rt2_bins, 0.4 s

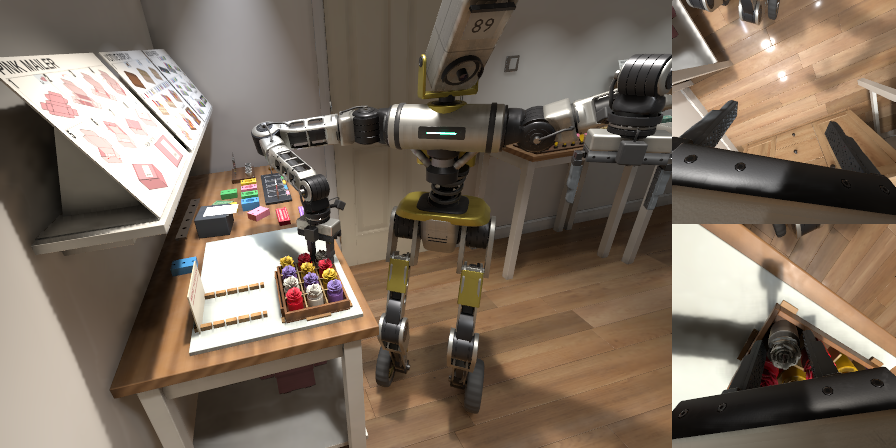R 326 -272 59, 1 0 -100, 15 99 0, 47. L 330 331 303, 0 0 -100, 0 100 0, 110. Base. Camera 1065 116 597, -81 -37 -46, -38 92 -7

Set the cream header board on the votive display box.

0 131 124 170 130 125 131 146 128 128 128 128 128 128 0 128 128 128
